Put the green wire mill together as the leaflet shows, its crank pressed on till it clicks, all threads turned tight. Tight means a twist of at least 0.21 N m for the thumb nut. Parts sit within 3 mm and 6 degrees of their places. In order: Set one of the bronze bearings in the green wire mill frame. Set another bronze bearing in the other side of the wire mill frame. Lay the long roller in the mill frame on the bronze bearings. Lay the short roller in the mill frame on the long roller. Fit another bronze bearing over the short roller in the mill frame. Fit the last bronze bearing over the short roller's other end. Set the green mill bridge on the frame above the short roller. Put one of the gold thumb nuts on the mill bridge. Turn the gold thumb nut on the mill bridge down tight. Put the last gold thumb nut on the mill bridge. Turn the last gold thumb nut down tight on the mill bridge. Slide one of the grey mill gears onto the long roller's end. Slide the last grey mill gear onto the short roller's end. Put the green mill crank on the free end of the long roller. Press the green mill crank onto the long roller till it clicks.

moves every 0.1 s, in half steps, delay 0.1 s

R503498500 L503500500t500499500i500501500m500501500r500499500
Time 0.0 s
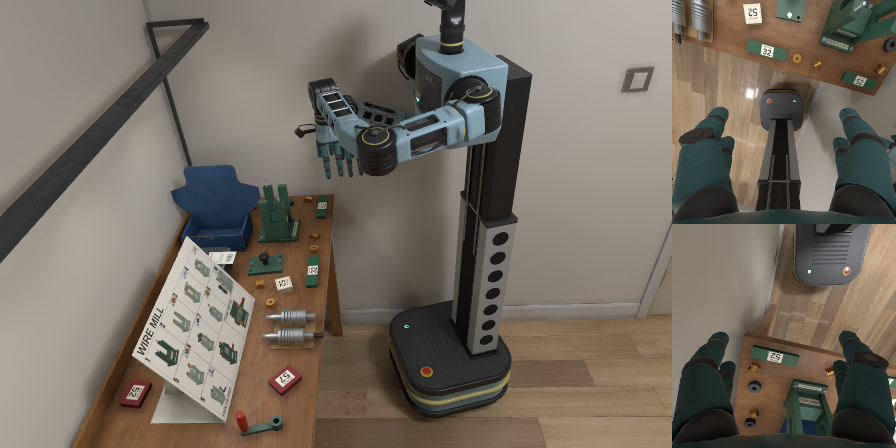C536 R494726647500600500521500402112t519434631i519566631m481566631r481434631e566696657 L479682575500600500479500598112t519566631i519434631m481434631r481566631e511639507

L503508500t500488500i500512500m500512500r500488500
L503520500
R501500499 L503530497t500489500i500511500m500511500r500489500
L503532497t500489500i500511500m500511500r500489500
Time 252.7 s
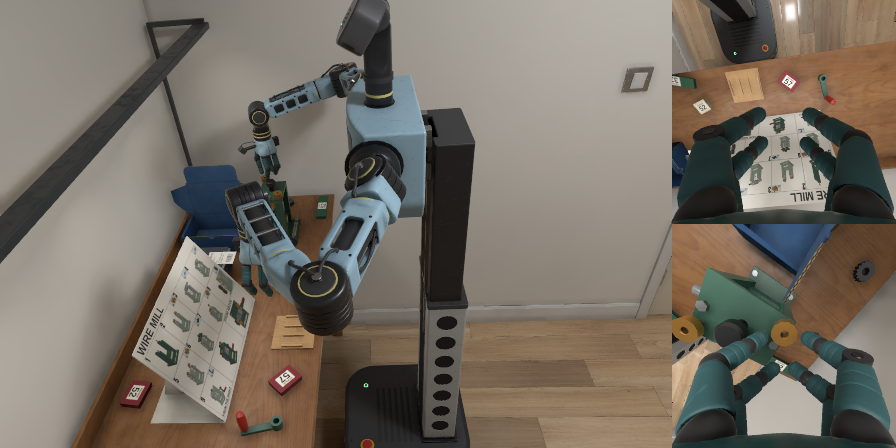C536 R421717629500600500442500582034t519476631i519526631m481513628r481487628e495644636 L442688455500600500481500402037t519527631i519474631m481474631r481526631e481639390

R484498488500366500500t500506500i500495500
R489498485500366500500t500504500i500495500
R495498485500366500500t500504499i500496499m500496499r500504499
R499498489500364500500t500509497i500487496m500487496r500513496
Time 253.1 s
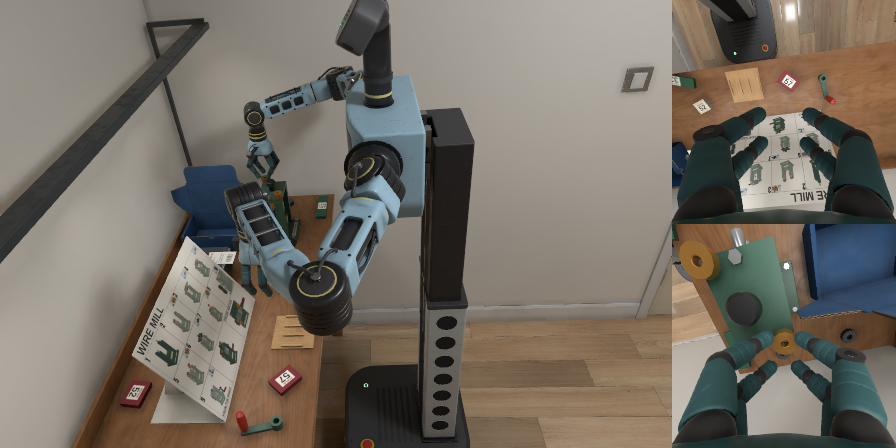C536 R418717628500600500402500518020t519483631i519519631m481516631r481484631e492646635 L442688455500600500481500402037t519527631i519474631m481474631r481526631e481639390

R503498494500364500500t500501500i500498500m500501500r500499500
R503498497500366500500m500503501r500497501
R503498500500366500500
R503498500500366500500
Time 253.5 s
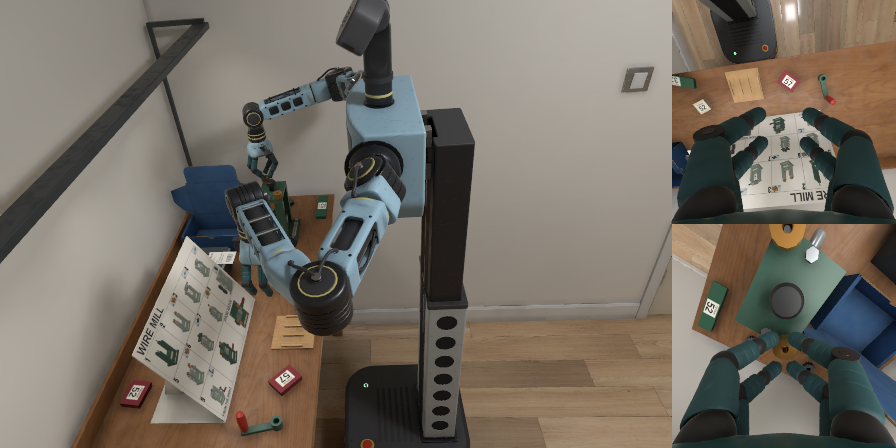C536 R417717627500600500424500436012t519486631i519514630m481513630r481487630e492646635 L442688455500600500481500402037t519527631i519474631m481474631r481526631e481639390

R503498500500366500500t500499500e494494500
R501498499500366500500m500501500r500499500
R501502499500366500500
R501510499500366500500
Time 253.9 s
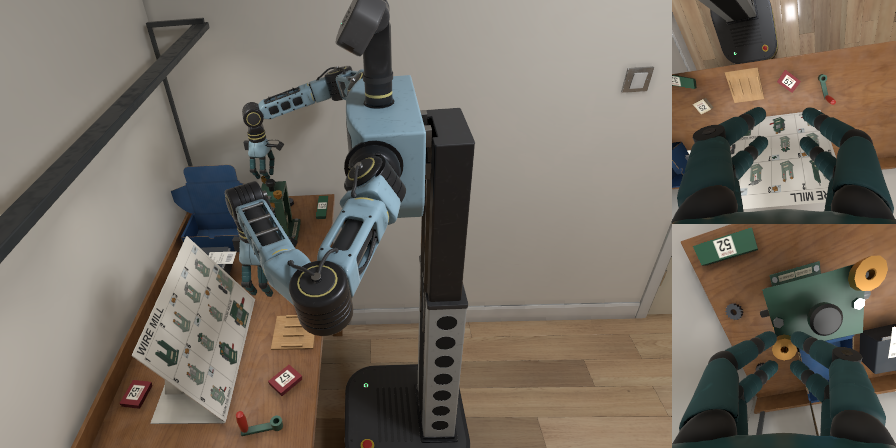C536 R417717627500600500491500400014t519485631i519515631m481515631r481485631e491645635 L442688455500600500481500402037t519527631i519474631m481474631r481526631e481639390

R503516500499366501500
R503516500499366501500
R503514500499364501500t500505500i500496500m500495500r500505500
R503510500501364501500
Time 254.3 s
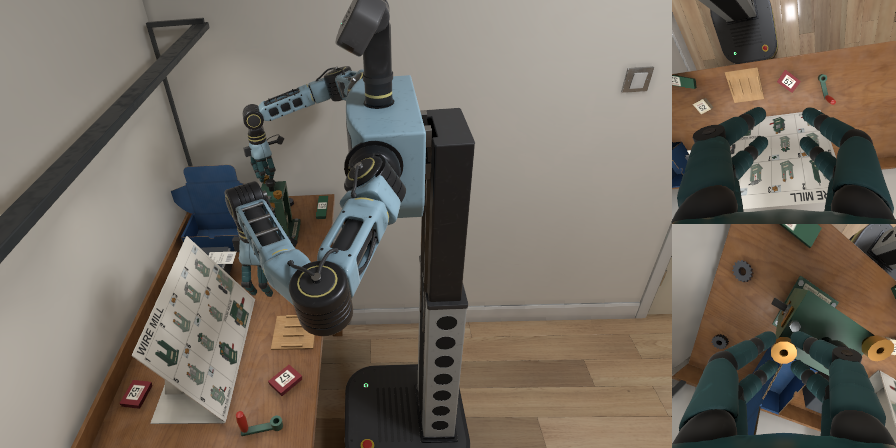C536 R417719627500600500556499417014t519484631i519515631m481515631r481485631e491646635 L442688455500600500481500402037t519527631i519474631m481474631r481526631e481639390

R501506499501414501500t500503500i500498500m500498500r500502500
R501504499501500501500t500504498i500493497m500493497r500507497
R504502498500580500500t500510495i500484492m500484492r500517491
R503500500500624500500t500510495i500484492m500483492r500518492
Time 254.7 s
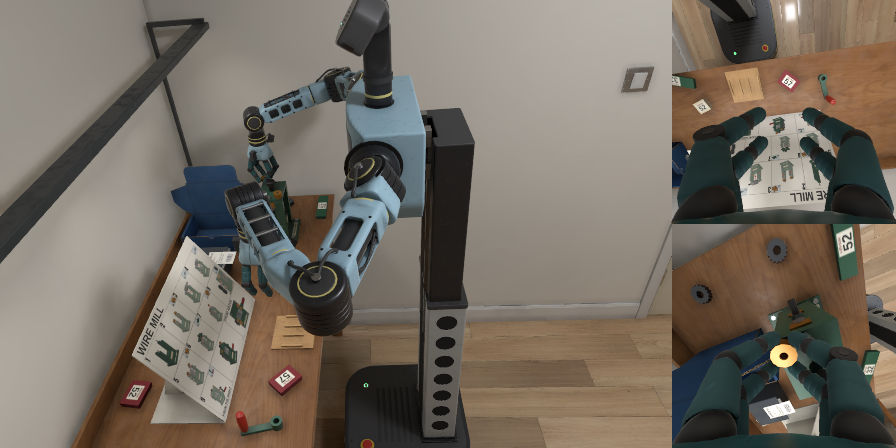C536 R417721627500600500590500456006t519489631i519512631m481512631r481488631e491646635 L442688455500600500481500402037t519527631i519474631m481474631r481526631e481639390

R503498500500640500500t500512494i500482491m500481490r500520490e497496500
R503498500500644500500t499514493i500479488m500476487r500524487
R503496500500644500500t499514493i500478487m500475485r500525485
R503496500500644500500t499512494m500477487r500523487
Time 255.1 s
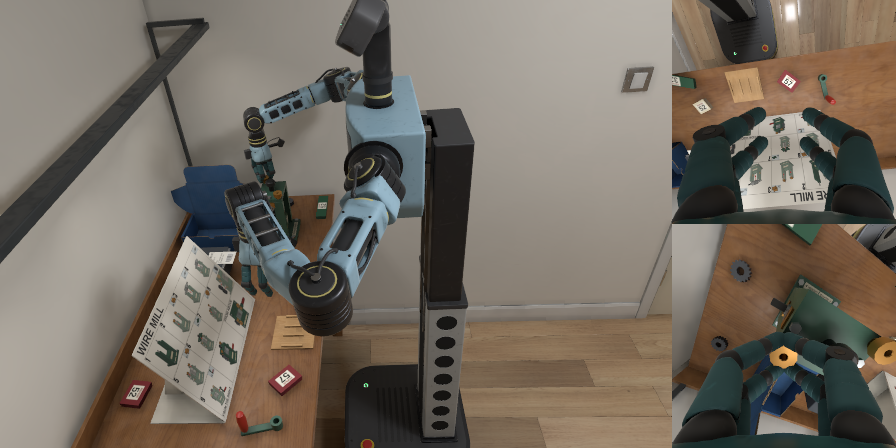C536 R417721627500600500536500407000t519495628i519505628m481506629r481493629e491646635 L442688455500600500481500402037t519527631i519474631m481474631r481526631e481639390

R504496501500644500500t499510495i500482490m500482489r500519489
R504496501500644500500t499507497i500485493m500486492r500515492
R504496501500644500500t499504499i500489495m500489495r500512495
R504496501500644500500t499502499i500491496m500492496r500509496
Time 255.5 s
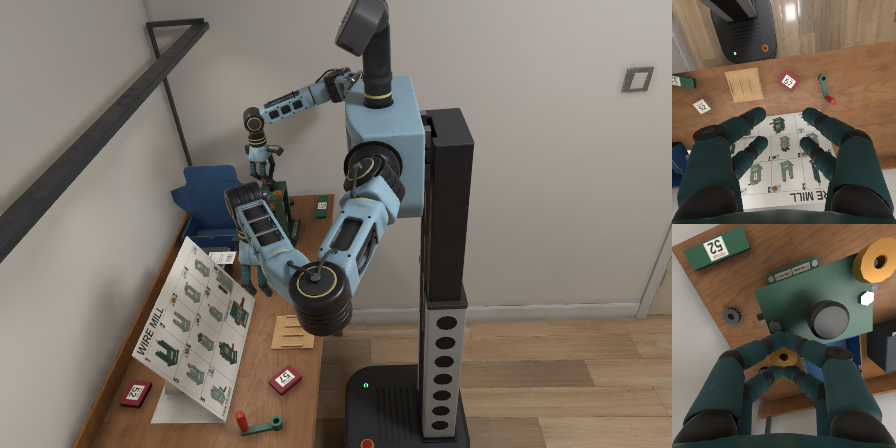C536 R417722627500600500455500411000t520497627i519505628m481504628r481495628e491646635 L442688455500600500481500402037t519527631i519474631m481474631r481526631e481639390

R504498501500644500500t499501500i500494498m500495498r500506498
R506498500500644500500t499499501i500496499m500497499r500504499
R506498500500644500500t499498501i500498500m500499500r500502499
R506498500500642500500t499498501i500499500m500499500r500501500
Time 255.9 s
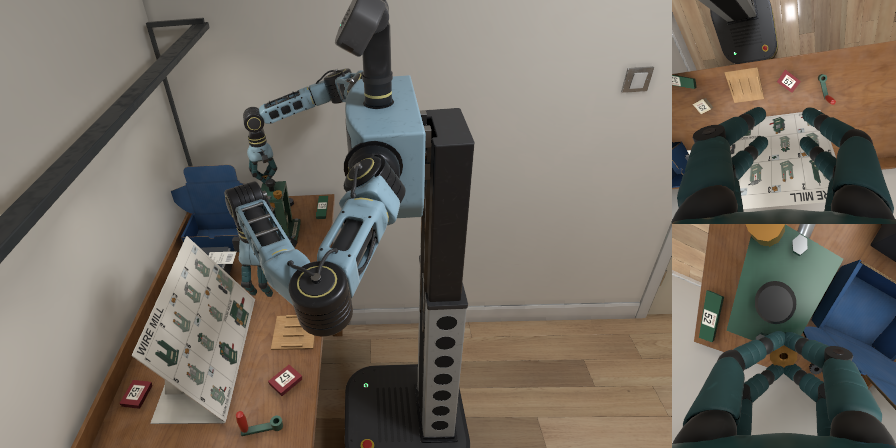C536 R417721627500600500404500473000t520495629i519506629m481506629r481494630e491647634 L442688455500600500481500402037t519527631i519474631m481474631r481526631e481639390

R504500498500642500500t499497501i500499500m500501500r500499500e496500499
R504500498500644500500i500501500
R504500498500644500500t499497501m500501500r500499500
R504500498500644500500
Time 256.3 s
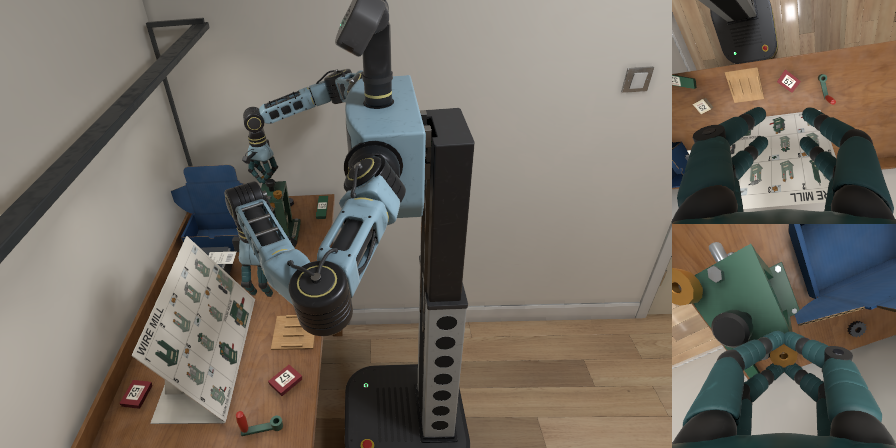C536 R417721627500600500421500561000t520494629i519507630m481507630r481493630e491647634 L442688455500600500481500402037t519527631i519474631m481474631r481526631e481639390

R504500498500644500500i500501501m500502501r500498501
R504500498500644500500t499497501
R504500498500644500500i500502501
R504500498500644500500
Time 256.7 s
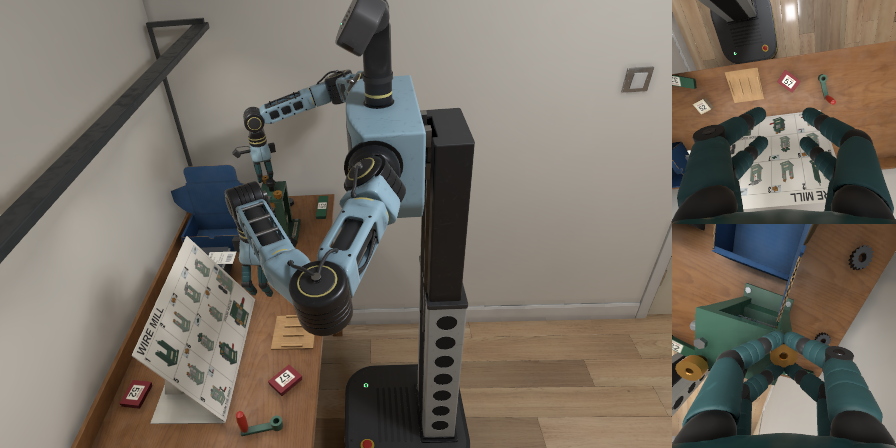C536 R417721627500600500492500600000t520493630i519507630m481507630r481493630e492648634 L442688455500600500481500402037t519527631i519474631m481474631r481526631e481639390

R503500500500644500500m500503501r500498501
R503500500500642500500t499496501i500505501m500505501r500496501e499502499
R503500500500618500500t499493501i500507501m500507501r500493501
R503500500500574500500t499493501i500508501m500508501r500492501
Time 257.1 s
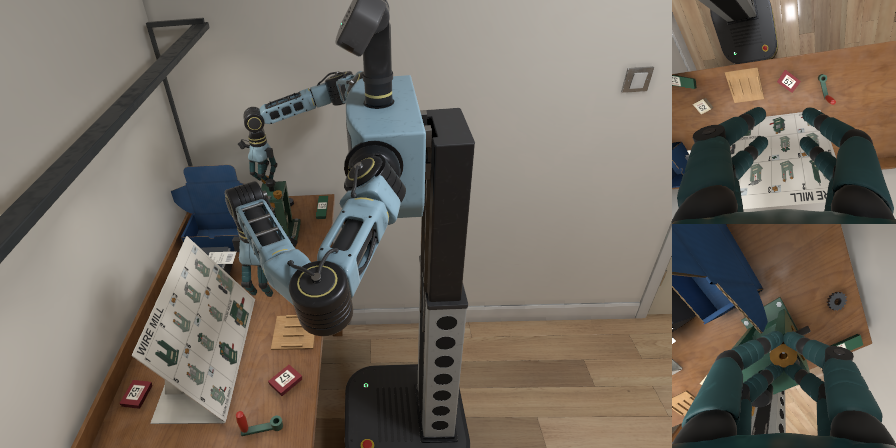C536 R417721627500600500561500579000t519492630i519507630m481507630r481492630e492649634 L442688455500600500481500402037t519527631i519474631m481474631r481526631e481639390

Rt499493501i500509502m500509502r500491501
R503500500500510500500t500497500i500508501m500508501r500493500
Rt500499500i500505501m500503500r500497500
Ri500501500r500500499
